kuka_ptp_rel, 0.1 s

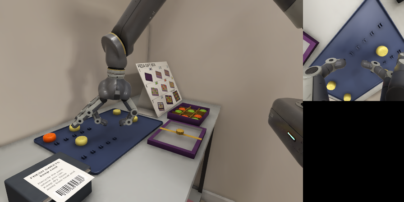R joints -4 41 -10 98 1 47 -58, 641 -25 886, 4 3 -100, 84 54 5, 39, tips 0 -32 158, 30 124 157, 0 30 160, -30 125 157. Torso joints 774. Base. Camera 328 464 1156, 32 -90 -29, -94 -35 6

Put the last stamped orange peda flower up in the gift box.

PTP_REL {A1 -0.27, A2 2.43, A3 0.57, A4 -4.81, A5 -1.03, A6 2.75, A7 -2.55}
GRIP(39.5)
